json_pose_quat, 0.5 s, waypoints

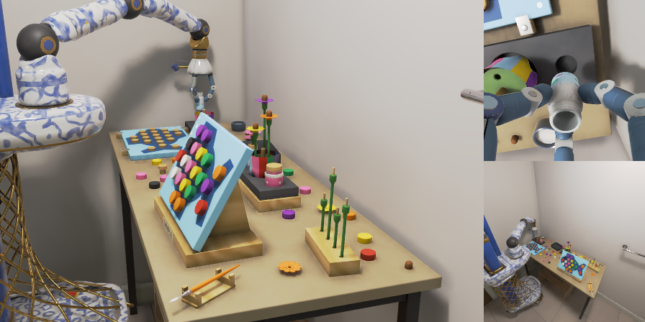R 595 338 119, -2 1 -100, 68 74 -1, 25, tips 0 -20 146, 19 11 146, -17 10 146. Base. Camera 136 -1714 535, 28 91 -30, 96 -29 -1
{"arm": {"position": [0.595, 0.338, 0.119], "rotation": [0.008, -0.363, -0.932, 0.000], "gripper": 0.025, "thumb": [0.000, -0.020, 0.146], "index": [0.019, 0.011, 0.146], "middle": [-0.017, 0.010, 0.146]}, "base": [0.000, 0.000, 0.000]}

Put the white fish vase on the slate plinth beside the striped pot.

{"arm": {"position": [0.595, 0.340, 0.106], "rotation": [0.008, -0.364, -0.931, -0.004], "gripper": 0.011, "thumb": [0.000, -0.008, 0.141], "index": [0.003, 0.002, 0.138], "middle": [-0.001, 0.001, 0.138]}}
